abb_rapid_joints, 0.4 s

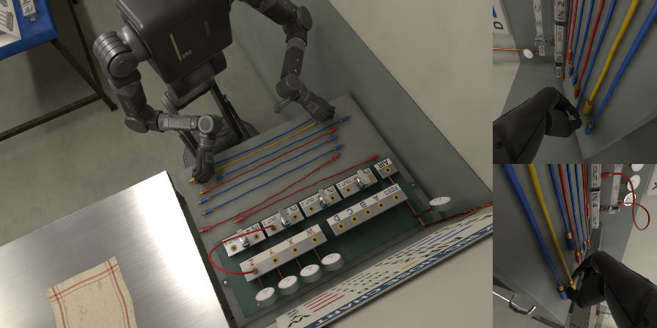R joints -7 12 -35 118 -52 -102 20, 294 -245 12, -16 -70 -70, 98 -22 0, 7, tips 15 31 124, 16 62 125, 7 44 70, -10 41 62, -22 39 56. L joints 14 42 -45 115 -17 -85 25, 413 318 28, 13 70 -70, -98 18 0, 0, tips 15 -41 124, 16 -56 126, 6 -44 74, -10 -40 66, -21 -39 60. Torso joints 391. Base. Camera 748 -270 1076, -33 18 -93, 62 79 -7
T_ROB_R: MoveAbsJ [-7.1,11.7,-35.3,117.8,-52.3,-101.9,19.7], vmax, fine, tool0;
T_ROB_R: g_MoveTo 6.8;
T_ROB_R: Set_thumb [14.9,31.3,123.6];
T_ROB_R: Set_index [15.5,62.5,124.8];
T_ROB_R: Set_middle [6.8,43.8,70.1];
T_ROB_R: Set_ring [-9.5,41.1,62.1];
T_ROB_R: Set_little [-21.6,39.5,56.3];
T_ROB_L: MoveAbsJ [13.6,42.2,-45.4,115.3,-17.1,-85.4,25.0], vmax, fine, tool0;
T_ROB_L: g_MoveTo 0.0;
T_ROB_L: Set_thumb [15.1,-41.4,124.0];
T_ROB_L: Set_index [16.0,-55.9,125.6];
T_ROB_L: Set_middle [6.3,-43.6,74.2];
T_ROB_L: Set_ring [-9.7,-40.3,66.4];
T_ROB_L: Set_little [-21.5,-39.3,59.6];
Set_torso [390.6];
Set_base [0.0,0.0,0.0];

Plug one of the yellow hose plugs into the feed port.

T_ROB_R: MoveAbsJ [-7.0,11.7,-35.3,117.9,-52.3,-102.0,19.7], vmax, fine, tool0;
T_ROB_R: g_MoveTo 10.6;
T_ROB_R: Set_thumb [14.9,28.9,124.8];
T_ROB_R: Set_index [14.6,65.5,125.6];
T_ROB_R: Set_middle [5.8,43.8,72.4];
T_ROB_R: Set_ring [-10.5,41.1,64.3];
T_ROB_R: Set_little [-21.5,39.4,58.7];
T_ROB_L: MoveAbsJ [13.4,42.0,-47.0,112.7,-18.3,-83.3,27.2], vmax, fine, tool0;
T_ROB_L: g_MoveTo 0.4;
T_ROB_L: Set_thumb [16.0,-55.7,119.6];
T_ROB_L: Set_index [18.5,-39.9,120.6];
T_ROB_L: Set_middle [6.3,-43.5,71.7];
T_ROB_L: Set_ring [-9.7,-40.3,63.9];
T_ROB_L: Set_little [-21.0,-39.3,57.6];
Set_base [-0.1,0.0,0.0];
